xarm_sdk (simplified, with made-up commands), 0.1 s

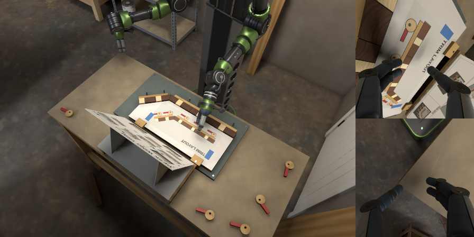R 350 -398 88, 0 0 -100, 56 83 0, 48, tips 0 -33 146, 12 31 146, -12 32 146. L 424 305 99, 42 9 -90, 74 54 40, 52, tips 0 35 145, 12 -34 146, -12 -34 146. Base. Camera 898 656 1094, -36 -39 -85, -72 69 -1
right.set_servo_cartesian([350.4, -398.4, 87.8, 179.9, 0.1, 145.8])
right.set_gripper_position(323)
right.move_thumb(0.0, -33.3, 145.5)
right.move_index(11.5, 31.4, 146.2)
right.move_middle(-11.5, 31.8, 146.2)
left.set_servo_cartesian([424.2, 304.9, 99.1, 156.2, 9.5, 122.2])
left.set_gripper_position(348)
left.move_thumb(0.0, 34.8, 145.3)
left.move_index(11.5, -34.0, 146.3)
left.move_middle(-11.5, -33.7, 146.4)
base.move(0.0, 0.0, 0.0)

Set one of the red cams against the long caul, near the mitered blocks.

right.set_servo_cartesian([350.1, -398.2, 88.0, 179.9, 0.0, 145.8])
right.set_gripper_position(321)
right.move_thumb(0.0, -32.9, 145.1)
right.move_index(11.5, 31.6, 146.2)
right.move_middle(-11.5, 31.4, 146.1)
left.set_servo_cartesian([417.3, 395.5, 100.1, 165.8, 10.8, 138.9])
left.set_gripper_position(346)
left.move_thumb(0.0, 34.5, 145.3)
left.move_index(11.5, -34.1, 146.2)
left.move_middle(-11.5, -33.8, 146.3)
base.move(0.1, -0.1, 0.0)
